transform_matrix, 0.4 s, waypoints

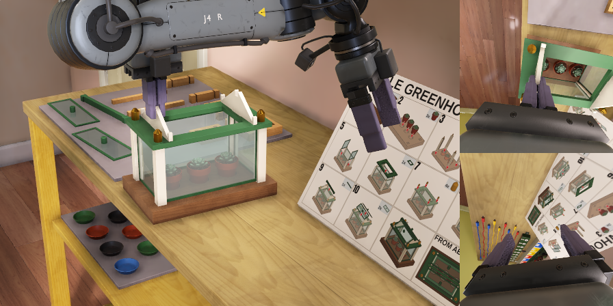R 405 -304 261, 32 -22 -92, 56 83 0, 94. L 98 25 191, 0 0 -100, 96 27 0, 7. Base. Camera -17 -1251 688, 18 89 -42, 98 -20 0
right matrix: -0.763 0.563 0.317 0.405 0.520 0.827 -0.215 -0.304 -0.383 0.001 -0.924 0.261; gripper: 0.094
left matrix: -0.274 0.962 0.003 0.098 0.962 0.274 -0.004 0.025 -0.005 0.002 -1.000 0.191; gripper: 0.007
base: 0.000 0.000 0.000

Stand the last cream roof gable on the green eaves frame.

right matrix: -0.771 0.556 0.310 0.405 0.513 0.831 -0.215 -0.304 -0.377 -0.007 -0.926 0.261
left matrix: -0.276 0.961 0.010 0.098 0.961 0.276 0.002 0.025 -0.001 0.010 -1.000 0.192; gripper: 0.022
